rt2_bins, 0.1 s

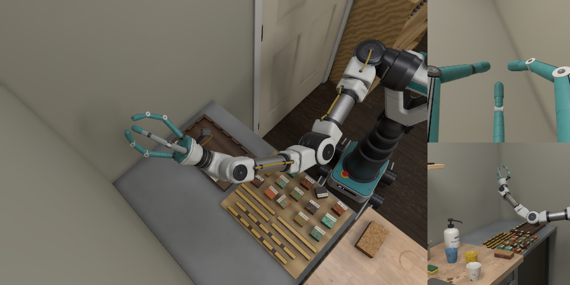R 814 -541 546, 36 -56 74, -14 -82 -55, 31, tips 0 -21 199, 19 11 199, -19 11 199. Base. Camera 965 -90 1145, -33 -37 -87, -61 79 -11

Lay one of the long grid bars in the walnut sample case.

0 133 142 134 107 144 135 209 128 128 128 126 127 128 130 126 127 128 128 128
